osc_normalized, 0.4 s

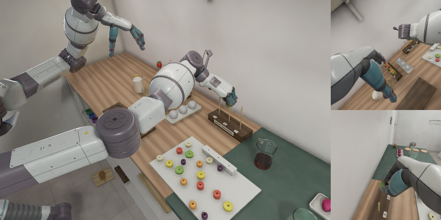R 1060 -3 167, 46 11 -88, 24 -97 0, 3, tips 22 41 153, 24 75 155, 8 54 93. L 688 274 399, 0 0 -100, -100 0 0, 119, tips 21 14 152, 30 -130 154, 6 -130 154. Base. Camera 584 -700 756, 19 78 -60, 94 -32 -11

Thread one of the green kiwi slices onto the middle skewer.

[0.002, -0.005, -0.212, 0.000, 0.000, 0.000, 0.92, 0.000, 0.000, 0.000, 0.000, 0.000, 0.000, 0.000, 0.000, 0.000, 0.000, 0.000, 0.000, 0.000, 0.000, 0.000, -1.00, 0.000, 0.000, 0.000, 0.000, 0.000, 0.000, 0.000, 0.000, 0.000, 0.000, 0.000, 0.000]
